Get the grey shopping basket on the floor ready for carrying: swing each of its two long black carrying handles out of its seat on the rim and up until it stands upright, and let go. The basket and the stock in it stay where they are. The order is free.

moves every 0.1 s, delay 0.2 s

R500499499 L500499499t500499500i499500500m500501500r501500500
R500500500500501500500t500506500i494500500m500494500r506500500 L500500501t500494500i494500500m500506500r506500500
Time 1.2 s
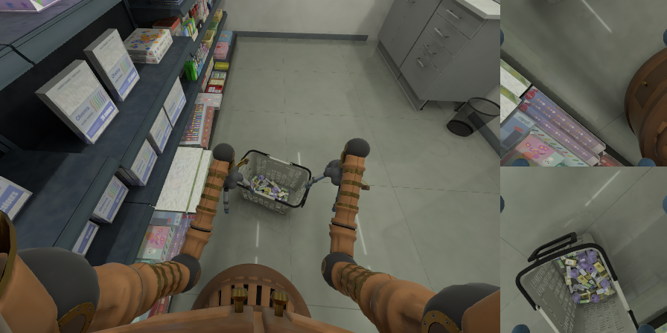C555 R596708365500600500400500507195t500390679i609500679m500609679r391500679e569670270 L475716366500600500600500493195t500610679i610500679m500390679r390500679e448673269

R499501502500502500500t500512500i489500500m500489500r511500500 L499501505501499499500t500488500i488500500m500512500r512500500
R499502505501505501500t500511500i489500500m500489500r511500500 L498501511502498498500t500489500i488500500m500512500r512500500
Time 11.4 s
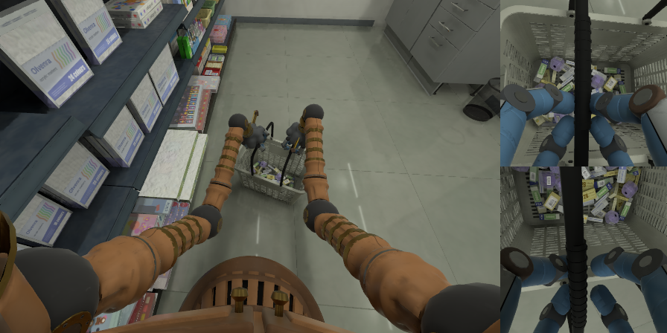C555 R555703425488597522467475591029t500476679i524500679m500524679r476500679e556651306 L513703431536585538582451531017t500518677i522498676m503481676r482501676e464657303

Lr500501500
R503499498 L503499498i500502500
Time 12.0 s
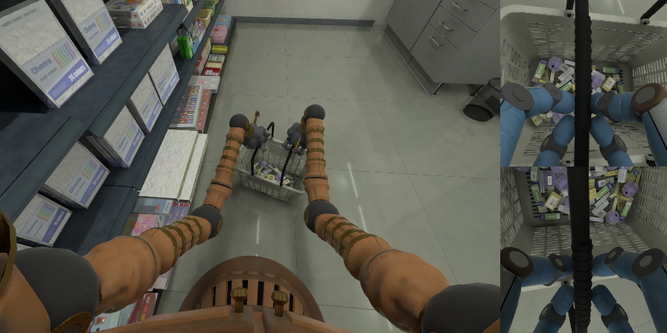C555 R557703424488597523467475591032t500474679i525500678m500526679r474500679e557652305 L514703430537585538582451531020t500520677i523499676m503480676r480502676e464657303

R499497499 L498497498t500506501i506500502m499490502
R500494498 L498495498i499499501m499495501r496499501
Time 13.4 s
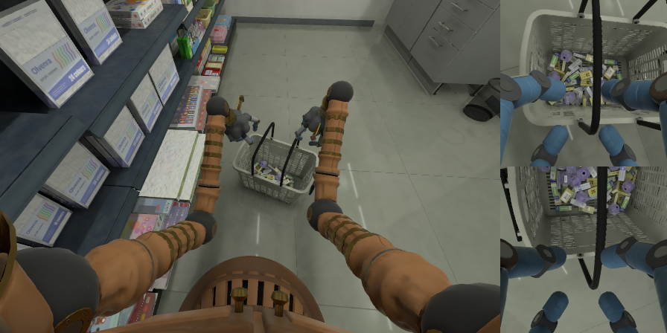C555 R568669413488597523467474591056t500462679i537500679m500538679r462500679e560651307 L495673420537585539582451530056t500538679i538500679m500462679r462500679e459660300

hold
hold
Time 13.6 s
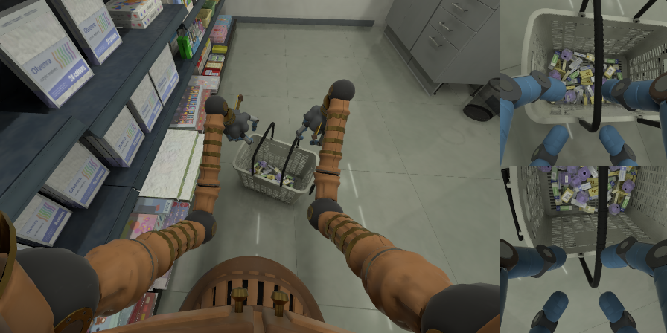C555 R568669413488597523467475591056t500462679i537500679m500538679r462500679e560651307 L495673420537585538582451531056t500538679i538500679m500462679r462500679e459659300

hold
hold
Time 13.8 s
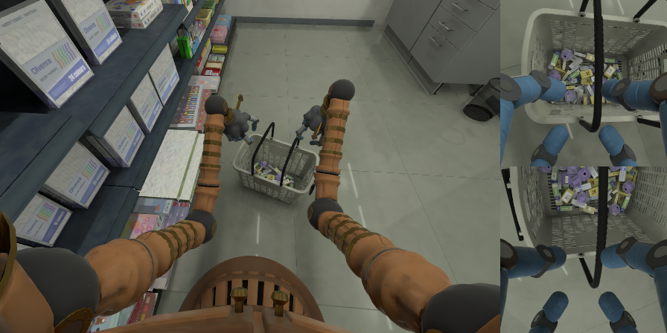C555 R568669413488597523467475591056t500462679i537500679m500538679r462500679e560651307 L495673420537585538582451531056t500538679i538500679m500462679r462500679e459659300

hold
hold
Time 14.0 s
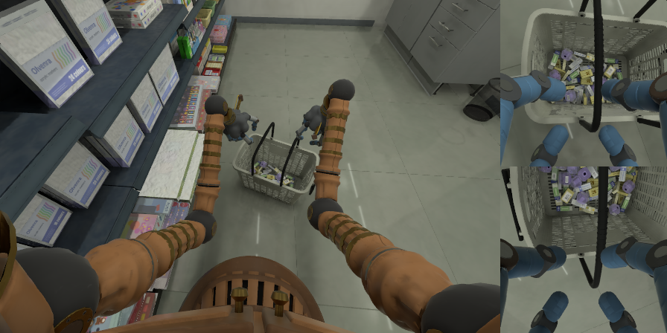C555 R568669413488597522467475591056t500462679i537500679m500538679r462500679e560651307 L495673420537585538582451531056t500538679i538500679m500462679r462500679e459659300

hold
hold
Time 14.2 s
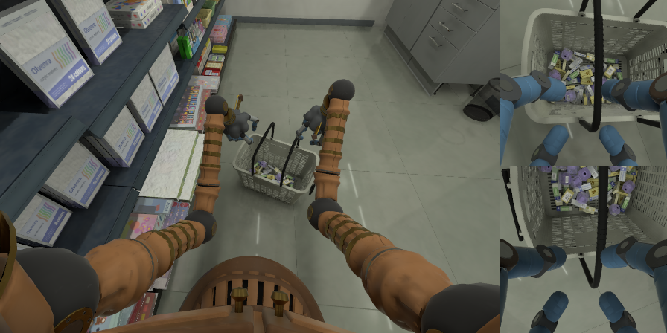C555 R568669413488597522467475591056t500462679i537500679m500538679r462500679e560651307 L495673420537585538582451531056t500538679i538500679m500462679r462500679e459659300

hold
hold
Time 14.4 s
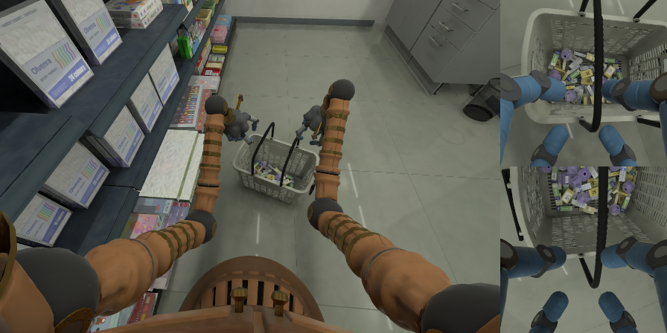C555 R568669413488597522467475591056t500462679i537500679m500538679r462500679e560651307 L495673420537585538582451531056t500538679i538500679m500462679r462500679e459659300

done
